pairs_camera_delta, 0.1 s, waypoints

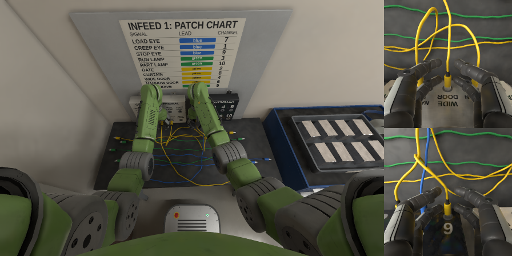R 27 -20 849, 0 54 84, -100 3 -2, 21, tips 19 -18 146, 18 19 147, -18 18 147, -18 -18 147. L -176 -13 844, 0 54 84, -100 2 -2, 20, tips 19 18 147, 18 -18 146, -18 -18 147, -18 18 147. Base. Head 0 57. Camera 793, 0 -54 -84

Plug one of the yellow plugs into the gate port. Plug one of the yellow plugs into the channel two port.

R: position x=+13 y=+0 z=-26 rotation rx=+0.0 ry=+3.8 rz=+6.0 grip=-1 thumb thumb_x=+0 thumb_y=+0 thumb_z=+0 index index_x=+0 index_y=+0 index_z=+0 middle middle_x=+0 middle_y=+0 middle_z=+0 ring ring_x=+0 ring_y=-1 ring_z=+1 | L: position x=-9 y=+1 z=-26 rotation rx=+0.1 ry=-0.4 rz=-0.6 grip=-1 thumb thumb_x=+0 thumb_y=+0 thumb_z=+0 index index_x=+0 index_y=+0 index_z=+0 middle middle_x=+0 middle_y=+1 middle_z=+0 ring ring_x=+0 ring_y=-1 ring_z=+0 | base forward=+0 left=+0 turn_left=+0.0 | head pan=-0.2 tilt=-0.1
